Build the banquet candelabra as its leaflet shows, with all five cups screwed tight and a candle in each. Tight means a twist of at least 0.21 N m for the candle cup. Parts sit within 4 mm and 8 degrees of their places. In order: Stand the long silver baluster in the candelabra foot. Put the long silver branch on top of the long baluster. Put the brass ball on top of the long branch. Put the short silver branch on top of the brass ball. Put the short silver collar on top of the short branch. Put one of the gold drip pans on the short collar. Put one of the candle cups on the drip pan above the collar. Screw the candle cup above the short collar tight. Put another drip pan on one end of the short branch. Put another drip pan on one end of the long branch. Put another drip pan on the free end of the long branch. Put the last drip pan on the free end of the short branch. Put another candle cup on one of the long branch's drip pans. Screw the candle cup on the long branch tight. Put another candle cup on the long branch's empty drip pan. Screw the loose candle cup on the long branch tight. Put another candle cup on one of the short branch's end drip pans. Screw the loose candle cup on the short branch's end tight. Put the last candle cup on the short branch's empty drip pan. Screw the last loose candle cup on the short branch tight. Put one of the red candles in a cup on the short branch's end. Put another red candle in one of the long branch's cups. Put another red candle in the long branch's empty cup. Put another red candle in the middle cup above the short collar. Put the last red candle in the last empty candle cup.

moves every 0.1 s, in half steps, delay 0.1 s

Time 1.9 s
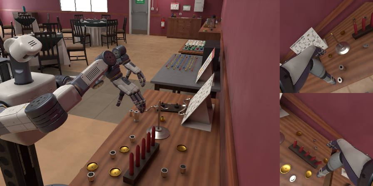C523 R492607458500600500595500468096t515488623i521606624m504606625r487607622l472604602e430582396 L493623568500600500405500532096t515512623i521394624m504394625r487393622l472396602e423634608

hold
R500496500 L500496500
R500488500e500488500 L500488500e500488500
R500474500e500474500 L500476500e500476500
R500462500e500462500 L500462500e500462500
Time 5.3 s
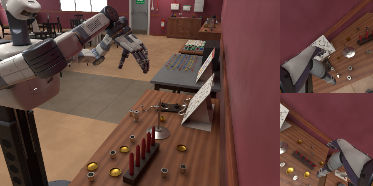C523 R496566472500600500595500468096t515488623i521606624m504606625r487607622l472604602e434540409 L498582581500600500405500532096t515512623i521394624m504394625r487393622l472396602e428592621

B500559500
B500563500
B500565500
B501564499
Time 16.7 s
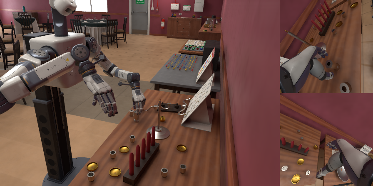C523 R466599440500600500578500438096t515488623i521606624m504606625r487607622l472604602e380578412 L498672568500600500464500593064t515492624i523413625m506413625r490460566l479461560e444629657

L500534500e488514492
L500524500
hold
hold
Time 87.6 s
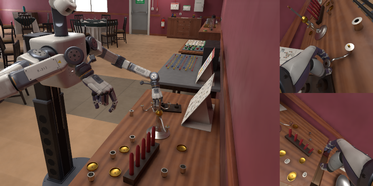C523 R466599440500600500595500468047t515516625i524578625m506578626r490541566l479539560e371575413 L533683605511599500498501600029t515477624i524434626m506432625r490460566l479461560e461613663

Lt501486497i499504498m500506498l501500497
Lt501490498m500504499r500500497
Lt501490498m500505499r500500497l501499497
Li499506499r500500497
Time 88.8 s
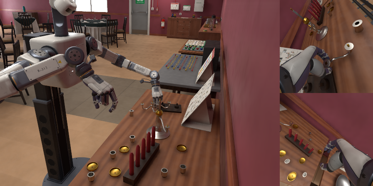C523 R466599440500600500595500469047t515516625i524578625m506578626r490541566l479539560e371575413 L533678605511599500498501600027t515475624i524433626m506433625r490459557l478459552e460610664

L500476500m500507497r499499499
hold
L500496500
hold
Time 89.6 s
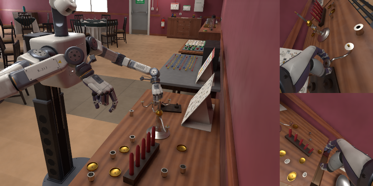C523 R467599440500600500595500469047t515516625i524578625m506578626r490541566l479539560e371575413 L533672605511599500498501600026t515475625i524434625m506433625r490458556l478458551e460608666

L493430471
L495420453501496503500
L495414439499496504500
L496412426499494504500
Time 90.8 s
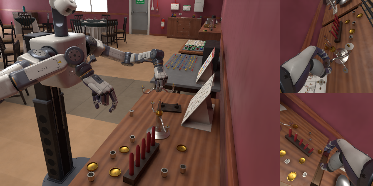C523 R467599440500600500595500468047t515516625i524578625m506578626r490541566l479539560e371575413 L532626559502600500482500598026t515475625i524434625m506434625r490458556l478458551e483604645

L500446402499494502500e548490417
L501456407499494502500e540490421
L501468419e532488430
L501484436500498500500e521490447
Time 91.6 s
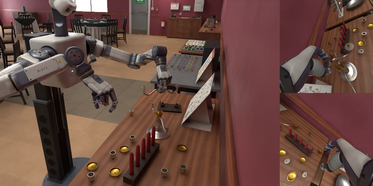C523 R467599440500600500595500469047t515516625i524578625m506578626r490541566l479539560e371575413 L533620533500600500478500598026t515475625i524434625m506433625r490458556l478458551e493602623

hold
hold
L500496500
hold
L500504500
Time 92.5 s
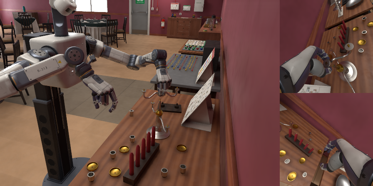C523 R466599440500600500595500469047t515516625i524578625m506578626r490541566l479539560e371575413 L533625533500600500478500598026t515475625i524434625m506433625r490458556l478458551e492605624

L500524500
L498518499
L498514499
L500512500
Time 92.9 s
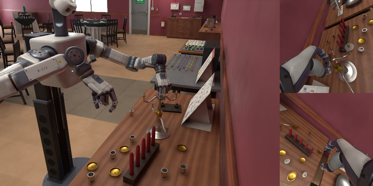C523 R467599440500600500595500469047t515516625i524578625m506578626r490541566l479539560e371575413 L533631533501600499478501598026t515475624i524434625m507433625r490457556l478458551e490607625

L500512500
L499514502
L497514501
L500510500
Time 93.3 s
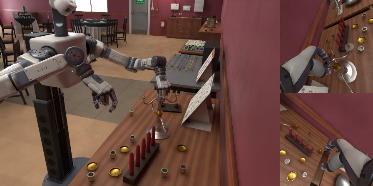C523 R466599440500600500595500469047t515516625i524578625m506578626r490541566l479539560e371575413 L533634533501600499478501598026t515475624i524434625m506433625r490457556l478458551e489609625

hold
L500498500
hold
hold
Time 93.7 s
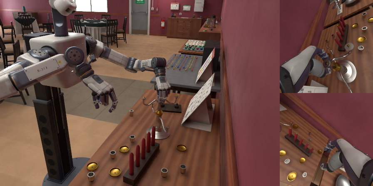C523 R466599440500600500595500469047t515516625i524578625m506578626r490541566l479539560e371575413 L533635533501600499478501598026t515475624i524434625m507433625r490457556l478458551e489609625

L500508500
L500522500
L500536500
L500542500
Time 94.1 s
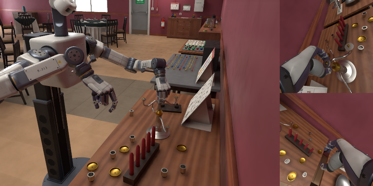C523 R466599440500600500595500469047t515516625i524578625m506578626r490541566l479539560e371575413 L533638533501600499478501598026t515475624i524434625m507433625r490457556l478458551e488611625

L500538500
L500532500
L500522500
L500512500
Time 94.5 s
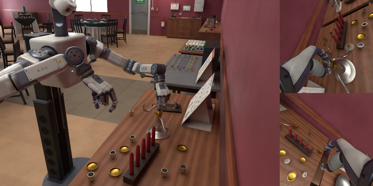C523 R466599440500600500595500469047t515516625i524578625m506578626r490541566l479539560e371575413 L533646533501600499478501598026t515475624i524434625m507433625r490457556l478458551e486614625

hold
L500498500
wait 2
L500500500
L500504500t501489498i499505499m500505499
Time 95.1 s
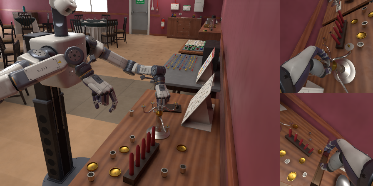C523 R466599440500600500595500469047t515516625i524578625m506578626r490541566l479539560e371575413 L533647533501600499478501598026t515475624i524434625m507433625r490457556l478458551e486614625

Lt500496500i500502500m500502500
L500500500t500501500i500499500m500499500
Lt500503500i500497500m500497500
Lt500505499i500495499m500495499
Lt500510500i500489500m500490500r500501502l501502502
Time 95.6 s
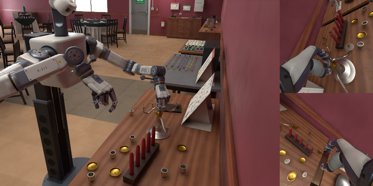C523 R466599440500600500595500469047t515516625i524578625m506578626r490541566l479539560e371575413 L533648533501600499478501598031t515478624i524431626m507431625r490457556l478458551e486614625

Lt500506500i500491500m500492500r500502506l500501503
Li500495500r500501504l501502506
Lr500501503
Lr500500502l500500503
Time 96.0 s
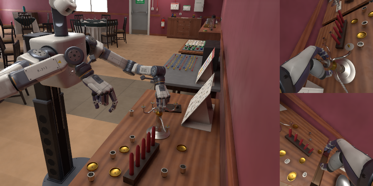C523 R466599440500600500595500469047t515516625i524578625m506578626r490541566l479539560e371575413 L533648533501600499478501598047t515484624i524422625m507422625r490459561l479460556e486614625

Lr500500502l500500502
Lr500500502l500500502
Lr500500502
Lr500500502
Lr500500502
hold
L500492500
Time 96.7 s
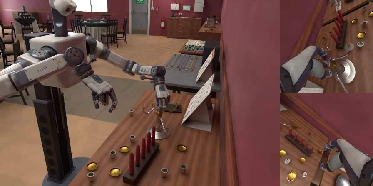C523 R466599440500600500595500469047t515516625i524578625m506578626r490541566l479539560e371575413 L533648533501600499478501598047t515484624i524422625m507422625r490459565l478461559e486614625

L500480500
L500462500
L499448502
L499438502
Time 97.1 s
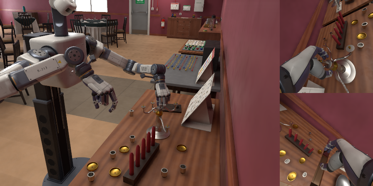C523 R466599440500600500595500469047t515516625i524578625m506578626r490541566l479539560e371575413 L533642533501600499478501598047t515484624i524422625m507422625r490459566l478461559e488612625

L500434500
L498434503
L496434507
L486444517
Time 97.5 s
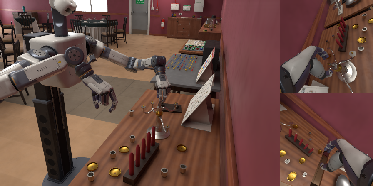C523 R466599440500600500595500469047t515516625i524578625m506578626r490541566l479539560e371575413 L532629534501600499478501598047t515484624i524422625m507422625r490459566l478461559e491606625

L473462533
L461482548
L451504563
L443522572t500506500i500493500m500493500
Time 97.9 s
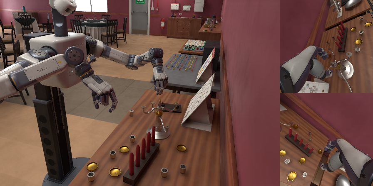C523 R466599440500600500595500469047t515516625i524578625m506578626r490541566l479539560e371575413 L526622541501600499478501598047t515484624i524422625m507422625r490459566l478461559e487606635

L438536576501502503500e448502593
L438548576
L441556574
L443560572t500501500
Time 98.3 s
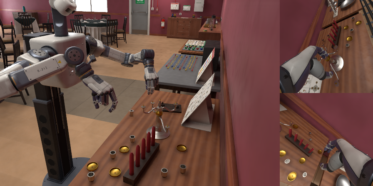C523 R466599440500600500595500469047t515516625i524578625m506578626r490541566l479539560e371575413 L513630557501600499479501598059t515490624i524416625m507416625r490459566l478461559e475606654

L445564569502502501500
L447568566
L448574564
L452578562
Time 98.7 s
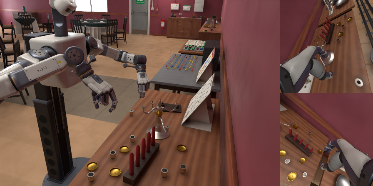C523 R466599440500600500595500469047t515516625i524578625m506578626r490541566l479539560e371575413 L501644571500600500480500598060t515491624i524416625m507415625r490459566l478461559e461600670

L454580558
L459584552500502500500
L464588543
L473584533
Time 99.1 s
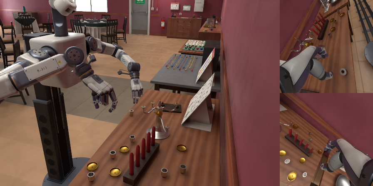C523 R466599440500600500595500469047t515516625i524578625m506578626r490541566l479539560e371575413 L492661583501600500481500598060t515491624i524416625m507415625r490459566l478461559e452593677

L483576522
L492560512
L498544503
L500526500
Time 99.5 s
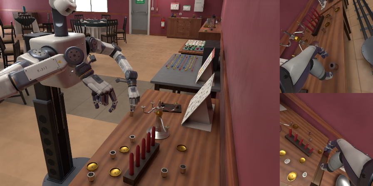C523 R466599440500600500595500468047t515516625i524578625m506578626r490541566l479539560e371575413 L489676587500600500481500598060t515491624i524416625m507415625r490459566l478461559e450597677

L500512500
hold
hold
hold
L500508500
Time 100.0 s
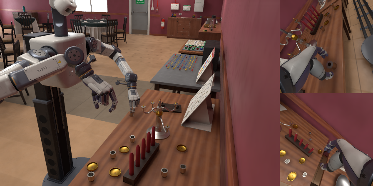C523 R466599440500600500595500469047t515516625i524578625m506578626r490541566l479539560e371575413 L489678587500600500481500598060t515491624i524416625m507415625r490459566l478461559e450598677

L500516500
L498526499
L500530500
L500526500
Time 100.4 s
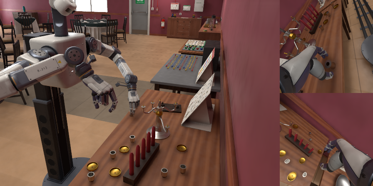C523 R466599440500600500595500469047t515516625i524578625m506578626r490541566l479539560e371575413 L489683587500600500481500598060t515491624i524416625m507415625r490459566l478461559e450601676

L500518500
L500510500
hold
hold
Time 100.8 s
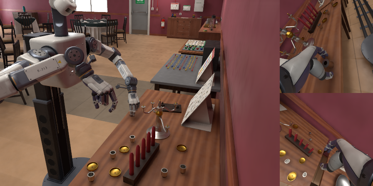C523 R466599440500600500595500469047t515516625i524578625m506578626r490541566l479539560e371575413 L489686587500600500481500598060t515491624i524416625m507415625r490459566l478461559e449602675

Lt500495500i500505500m500505500
hold
L500500500t500495500i500505500m500505500
Lt500496500i500505500m500505500
Lt500496500i500505500m500505500
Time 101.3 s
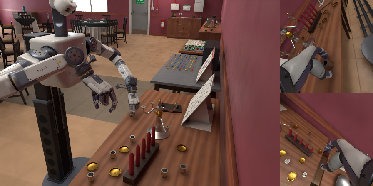C523 R466599440500600500595500469047t515516625i524578625m506578626r490541566l479539560e371575413 L489686587500600500481500598050t515486624i524421625m507421625r490459566l478461559e449602675

Lt500496500i500505500m500505500
Lt500496500i500505500m500505500
Lt500496500i500505500m500505500
Lt500496500i500505500m500505500
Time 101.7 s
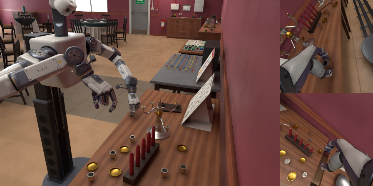C523 R466599440500600500595500469047t515516625i524578625m506578626r490541566l479539560e371575413 L489686587500600500481500598039t515481624i524427625m507427625r490459566l478461559e449602675

Lt500496500i500505500m500505500
Lt500496500i500505500m500505500
Lt500496500i500505500m500505500
Lt500496500i500505500m500505500
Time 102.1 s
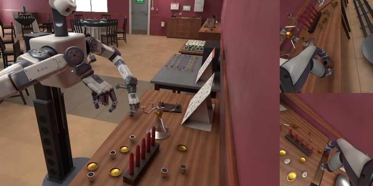C523 R466599440500600500595500469047t515516625i524578625m506578626r490541566l479539560e371575413 L489686587500600500481500598028t515476624i524434625m507433625r490459566l478461559e449602675

Lt500495500i500505500m500505500
Lt500495500i500505500m500505500
Lt500499500i500505500m500501500
Lt500496499i499501499m500502499
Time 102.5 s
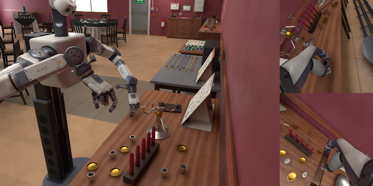C523 R466599440500600500595500469047t515516625i524578625m506578626r490541566l479539560e371575413 L489685587500600500481500598020t515473625i524439626m507438626r490459566l478461559e449602675

Lt501490498i499503499m499504498r500500498l501500499
Lt501484496i499505498m499507497r500500497l501500497
Lt501485496i499506498
Lt501485496i499508498m500508497r500500497
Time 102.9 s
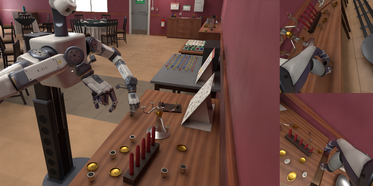C523 R466599440500600500595500469047t515516625i524578625m506578626r490541566l479539560e371575413 L489686587500600500481500598018t515471624i524439625m506438625r490459563l479461557e449602675

Lm500509497r500500497l500500498
Ll500500498
Lr500500497l500499498
hold
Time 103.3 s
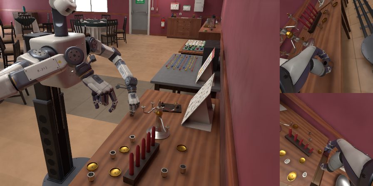C523 R466599440500600500595500469047t515516625i524578625m506578626r490541566l479539560e371575413 L489686587500600500481500598017t515472625i524440626m506439626r490460560l479460554e449602675

Lr500499497l500499498
L500496500
L500486500
L500478500r500499498l500499498
L500472500
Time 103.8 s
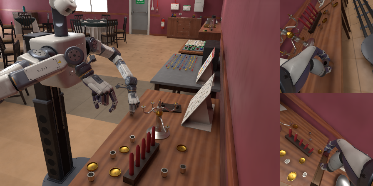C523 R466599440500600500595500469047t515516625i524578625m506578626r490541566l479539560e371575413 L489684587500600500481500598017t515472625i524440626m506439626r490459557l478459552e449601676

L498476499
L500488500
hold
hold
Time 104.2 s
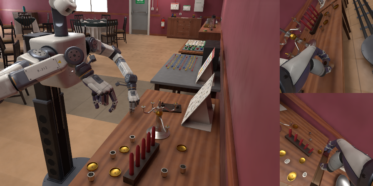C523 R466599440500600500595500469047t515516625i524578625m506578626r490541566l479539560e371575413 L489680587500600500481500598017t515472625i524440626m506439626r490458556l478458551e450599676

hold
L501482498
L503464495
L511444488
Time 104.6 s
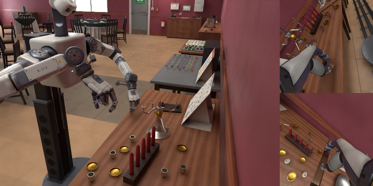C523 R466599440500600500595500469047t515516625i524578625m506578626r490541566l479539560e371575413 L489677587501600500481500598017t515472625i524440626m506439626r490458556l478458551e450597677

L517430478
L528416466
L537408455
L543408447
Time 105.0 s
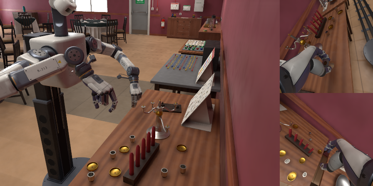C523 R466599440500600500595500468047t515516625i524578625m506578626r490541566l479539560e371575413 L495660580501600500481500598017t515472625i524440626m506439626r490458556l478458551e454597675

L547412440
L552414436
L553416434
L554420433
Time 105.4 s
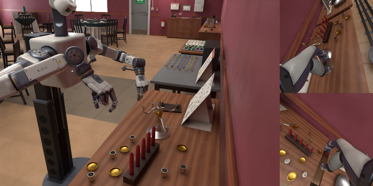C523 R466599440500600500595500468047t515516625i524578625m506578626r490541566l479539560e371575413 L505642567500600500481500598017t515472625i524440626m506439626r490458556l478458551e466605664

L555424431
L556426429
L557430428500500500500
L560432424
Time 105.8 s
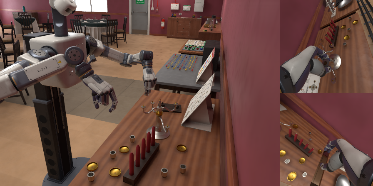C523 R466599440500600500595500468047t515516625i524578625m506578626r490541566l479539560e371575413 L517626553500600500481500598017t515472625i524440626m506439626r490458556l478458551e481606645

L560438424
L555448431
L550458439
L539478452
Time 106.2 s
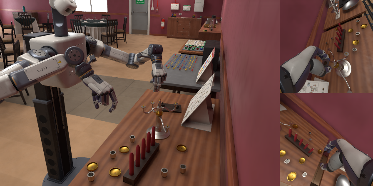C523 R466599440500600500595500468047t515516625i524578625m506578626r490541566l479539560e371575413 L529615538500600500481500598017t515472625i524440626m506439626r490458556l478458551e492602627

L529494464t500485496r499499500
L516512479
L507520493
L500516500
